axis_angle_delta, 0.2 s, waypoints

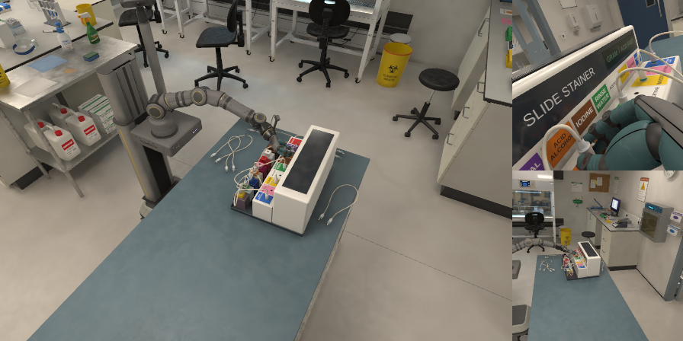R 796 59 1000, 87 25 -41, 26 -96 -3, 8, tips 14 29 105, 21 49 106, 6 50 105. Base. Camera 1166 -936 1977, -34 60 -72, 88 48 -1

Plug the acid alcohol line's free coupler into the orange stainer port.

position: 0.0 0.0 0.0; gripper: 0.9; thumb: 0.0 -0.1 0.0; index: 0.0 0.1 0.0; middle: 0.0 0.1 0.0
base: 0.0 0.0 0.0
